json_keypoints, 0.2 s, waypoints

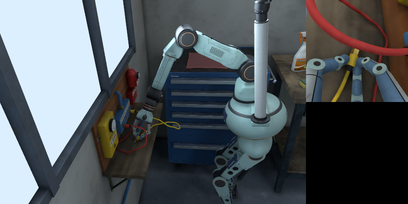R 524 301 838, 28 59 -76, 93 -35 7, 7, tips 0 -25 145, 6 1 147, -3 2 146. Camera 75 1335 1753, 27 -80 -53, -96 -27 -7
{"arm": {"points": [490.5, 230.9, 929.4, 511.5, 306.1, 837.3, 536.8, 296.6, 839.2], "thumb": [0.0, -24.8, 144.8], "index": [5.7, 1.4, 147.5], "middle": [-3.3, 2.1, 146.3]}}

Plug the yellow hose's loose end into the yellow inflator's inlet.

{"arm": {"points": [482.1, 223.8, 948.7, 493.8, 300.2, 853.0, 543.7, 278.0, 857.0], "thumb": [0.0, 0.2, 131.8], "index": [-30.3, -17.6, 112.5], "middle": [29.7, -16.9, 113.3]}}
